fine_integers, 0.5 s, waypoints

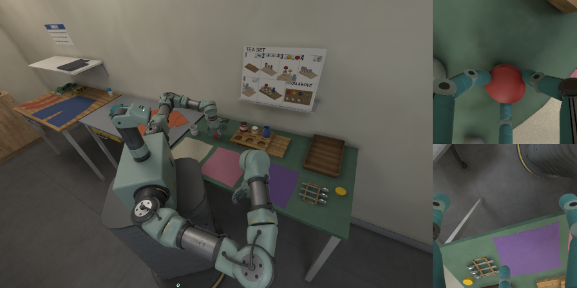R 410 -190 197, 0 0 -100, 0 100 0, 142, tips 0 -82 147, 71 41 147, -71 41 147. L 369 485 34, 7 7 -100, 31 -95 -4, 47, tips 0 33 146, 25 -14 146, -29 -15 146. Base. Camera 271 -587 892, 6 75 -66, 97 -19 -13
40959,-19021,19703,4,-31395,13,14210,0,-8181,14668,7068,4080,14675,-7069,4079,14675,36862,48536,3395,-30439,-4857,-1196,4721,0,3295,14605,2539,-1445,14567,-2905,-1489,14592,0,0,0

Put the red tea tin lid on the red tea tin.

40950,-19035,19705,4,-31404,-3,14210,0,-8180,14669,7067,4080,14675,-7068,4079,14675,36861,48568,1866,-30440,-4855,-1198,3254,0,2845,14455,2340,-1245,14417,-2405,-1089,14392,12,-3,-3
